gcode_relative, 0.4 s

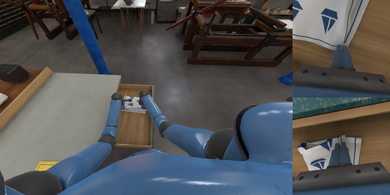R 553 -86 715, 3 -1 -100, -97 23 -3, 4. L 583 110 736, 17 -3 -99, -97 17 -17, 4. Base. Head -11 55. Camera 101 -14 1542, 56 -11 -82, -20 -98 0

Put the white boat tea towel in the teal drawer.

T1 G91 G1 X-0.7 Y-0.1 Z11.9 A0.1 B0.5 C-0.5 S0.3
T2 G91 G1 X0.0 Y0.0 Z0.0 A0.0 B0.0 C0.0 S6.9
